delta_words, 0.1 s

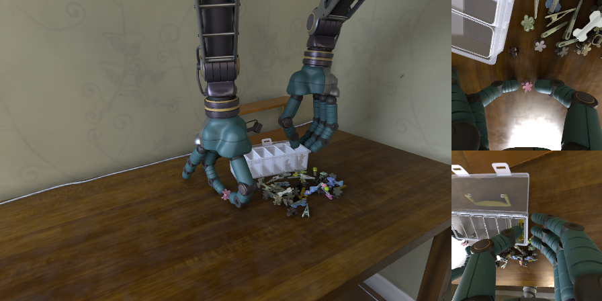R 230 345 880, -13 99 -4, 95 14 27, 21, tips 0 -26 232, 37 23 235, 0 23 235, -37 23 235. L -18 423 687, 0 100 1, 58 1 -82, 35, tips 0 33 208, 37 -164 207, 0 -30 210, -37 -164 207. Camera 425, -2 38 92, 100 5 0

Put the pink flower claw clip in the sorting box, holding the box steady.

R left 1 down 3 near 1 close 7t500503500i500496500m500495500r500496500 L down 1 near 1 close 7t500497500i500501500m500505500r500501500
